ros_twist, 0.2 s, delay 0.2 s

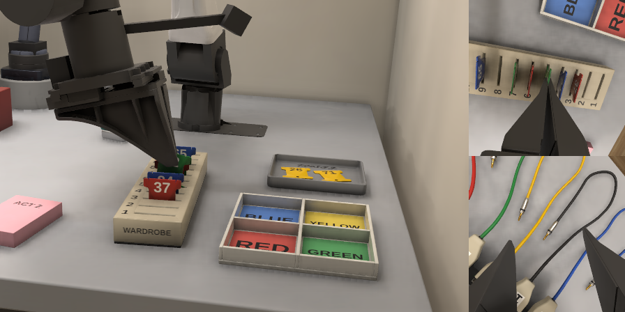R 319 -318 854, 53 23 -81, 76 -56 34, 75. L 389 334 802, 3 24 -97, 100 8 5, 1. Camera 949 472 984, -95 -13 -30, -15 99 4

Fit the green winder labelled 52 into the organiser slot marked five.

right_twist: {linear: {x: 0.000, y: 0.000, z: 0.000}, angular: {x: 0.00, y: 0.00, z: 0.00}}
right_gripper: {position: 0.075}
left_twist: {linear: {x: 0.000, y: 0.000, z: -0.002}, angular: {x: 0.00, y: 0.00, z: 0.00}}
left_gripper: {position: 0.000}
